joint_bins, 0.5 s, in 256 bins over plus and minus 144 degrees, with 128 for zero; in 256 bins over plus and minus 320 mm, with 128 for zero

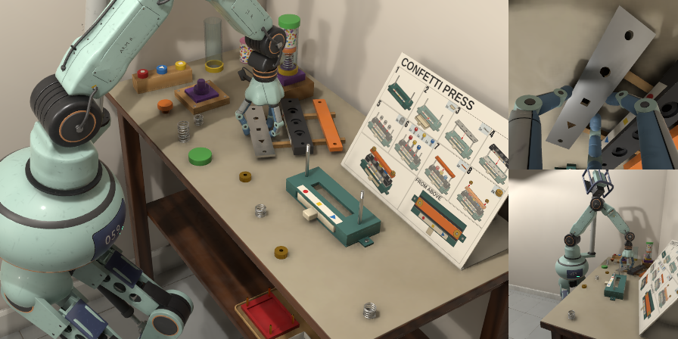R joints -54 30 106 -14 40 36, 262 391 799, -1 -1 -100, 88 47 -1, 47, tips 0 -42 147, 21 16 145, -20 16 144. Torso joints 174. Camera 811 -1180 1895, -28 76 -59, 94 34 0

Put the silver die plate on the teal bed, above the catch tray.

128 127 128 128 129 128 56 128 128 128 130 128 128 127 127 128 128
